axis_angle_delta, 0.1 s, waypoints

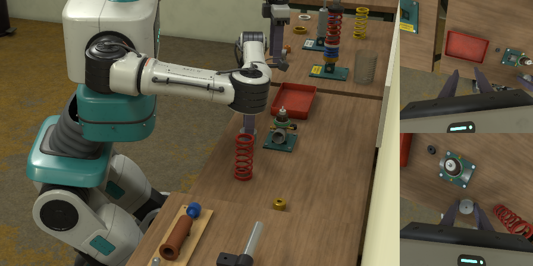R 385 7 54, 0 0 -100, 0 -100 0, 46. L 479 290 165, 0 0 -100, 8 -100 0, 48. Base. Camera 249 -1573 932, 0 87 -49, 100 0 0

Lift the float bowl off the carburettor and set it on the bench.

right position: 0.0 0.1 -1.8; rotation: 0.79 -0.59 0.17 0.2; gripper: 4.2
left position: 0.0 0.0 0.0; rotation: 0.95 0.07 0.29 0.3
base: 0.0 0.0 0.0
